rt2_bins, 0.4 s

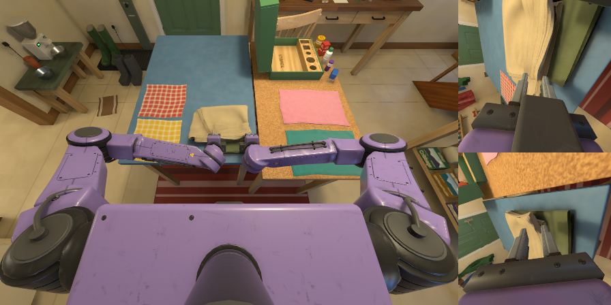R 445 -87 884, 73 0 -68, -68 -1 -73, 28. L 444 58 884, 73 1 -68, -68 0 -73, 29. Base. Head 0 66. Camera 110 0 1491, 41 0 -91, 0 -100 0

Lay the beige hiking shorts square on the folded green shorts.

0 125 127 142 128 165 127 179 125 128 141 128 164 130 178 128 128 128 128 128
